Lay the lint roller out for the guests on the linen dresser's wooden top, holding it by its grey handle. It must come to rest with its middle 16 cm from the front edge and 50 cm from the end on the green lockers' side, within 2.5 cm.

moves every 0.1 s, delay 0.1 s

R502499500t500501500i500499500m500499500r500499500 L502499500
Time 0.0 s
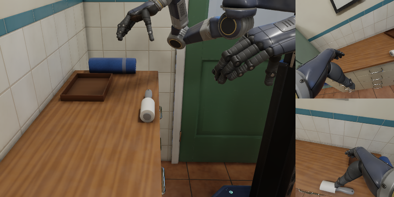C526 R485553480490585449401497515096t515488623i521606624m504606625r487607622l472604602e533569552 L545547367473594520595524518096t515512623i521394624m504394625r487393622l472396602e627569356

R505503501500500501500t500509501i500491501m500491500r500491500l500493504
R509509503t500512501i500487501m500488500r500488500l500491505
R514518506498499504500t500515501i500487501m500488500r500488500l501491504
R518526508497498508500t500513500i500488500m500488500r500488500l501490504
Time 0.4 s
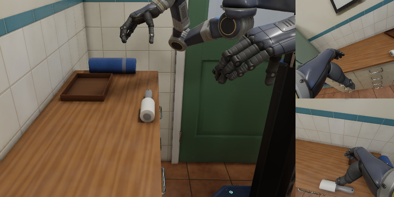C526 R488556480488585449401496515081t515498624i521594625m504596625r488596622l472597606e535571552 L545547367473594520595523518096t515512623i521394624m504394625r487393622l472396602e627569356

R520532508497497509500t500505500i500498500m500499500r500494500l500495502e543563484
R520535508497496509500t501521499i500489500m500494500r500494500l500494501e552568470
R518534507497497508500t500504500i500499500m500499500e555564458
R515531505498497506500t501518498i500490499m500493499e547556441
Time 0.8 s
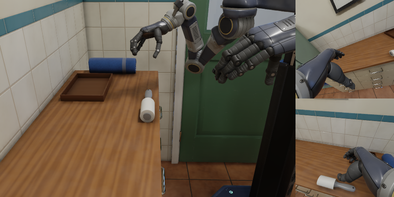C526 R494569484481581444402484511061t515511625i521586626m504590625r488587622l473588609e554597546 L545547367473594520595523518096t515512623i521394624m504394625r487393622l472396602e627569356

R512529503498497504500t499492500i500502500m500497500l499503499e540546428 L501500500
R511531503498498504500l499502499e539534421
R510535503499497504500l499504499e539522419
R508536502499497503500t500496500
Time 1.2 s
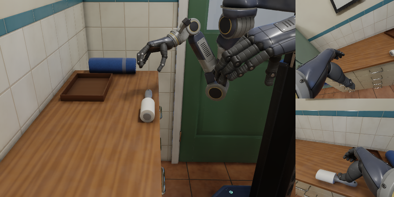C526 R500584485476576440403476508057t515512624i521583626m504584625r488585622l473583611e574618516 L545547367473594520595523518096t515512623i521394624m504394625r487393622l472396602e627569356

R505532500500498501500
R502524499
R501516499e512498484
R500509500
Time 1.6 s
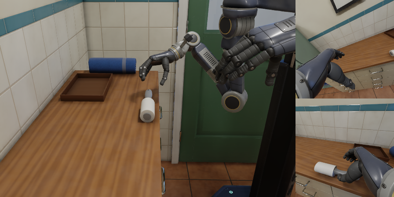C526 R501596485476575439404474506059t515510624i521584626m504584625r488585622l473586610e586620490 L545547367473594520595523518096t515512623i521394624m504394625r487393622l472396602e627569356

R500504500
hold
hold
hold
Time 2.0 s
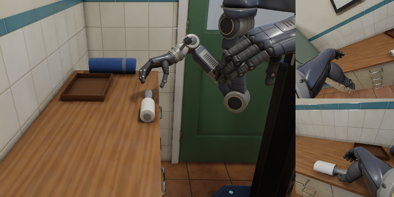C526 R501599485476576439404474506059t515510624i521584626m504584625r488585622l473586610e588619489 L545547367473594520595523518096t515512623i521394624m504394625r487393622l472396602e627569356

hold
R501499501
R502498502
hold
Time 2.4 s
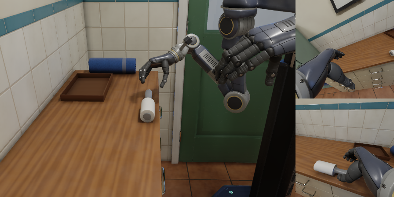C526 R501598485476576439404474506059t515510624i521584626m504584625r488585622l473586610e588619489 L545547367473594520595523518096t515512623i521394624m504394625r487393622l472396602e627569356

hold
hold
R498508498t500505500i500495500m500493500r500493500l500498499
R495516495499499500500i500490500m500490500r500490500l500493499
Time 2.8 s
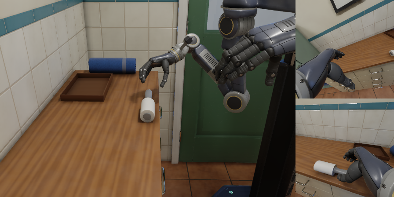C526 R501598485476576439404474506059t515510624i521584626m504584625r488585622l473586610e588619489 L545547367473594520595523518096t515512623i521394624m504394625r487393622l472396602e627569356

R494522493t500505500i500496500m500495500r500495500e515496492
R493526492t500504500i500495500m500496500r500496500l499496498e519496495
R494524493t500504500e516496496
R496519495t500499500i500498500m500499500l500499500e511497497
